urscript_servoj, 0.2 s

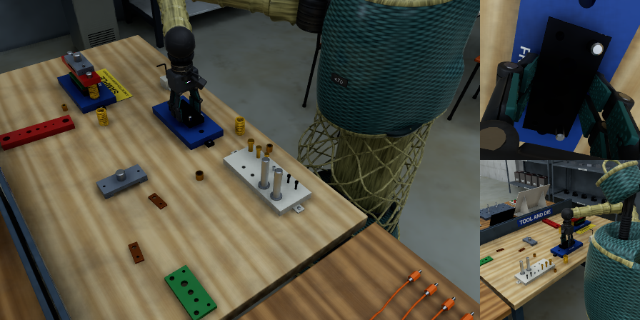R joints 94 68 88 128 -88 -90 -26, 574 -294 874, 0 0 -100, 100 -7 0, 56. Torso joints 541. Base. Camera 1162 624 1632, -50 -56 -67, -75 66 1
servoj([1.6364, 1.1827, 1.5353, 2.2288, -1.5409, -1.5792, -0.4571])
rq_move(128)
set_torso([0.541])
set_base([0.000, 0.000, 0.0000])

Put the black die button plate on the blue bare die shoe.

servoj([1.6347, 1.1838, 1.5305, 2.2302, -1.5453, -1.5739, -0.4570])
rq_move(151)
set_base([0.000, 0.000, -0.0001])
